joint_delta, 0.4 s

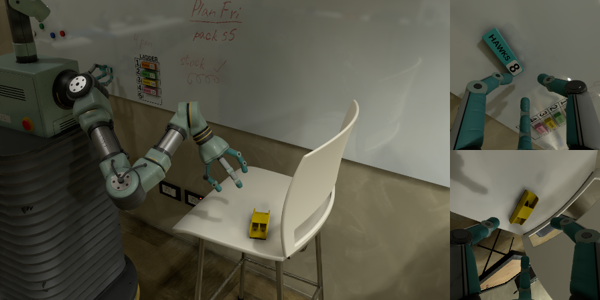R joints -49 43 76 130 92 -134 103, 127 -675 861, 11 -56 -82, 25 -79 57, 95, tips 0 -56 146, 48 28 146, -48 28 146. L joints 58 52 -80 80 -72 -37 -16, 720 327 904, 95 -26 18, -18 3 98, 50, tips 0 33 147, 29 -16 147, -29 -16 147. Torso joints 265. Base. Camera -886 -1164 1521, 80 41 -44, 46 -89 0

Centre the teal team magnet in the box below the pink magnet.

R501499499500498501499501t500500500i500500500m500500500 L586524414358251508840499t500500500i500500500m500500500 B500500500
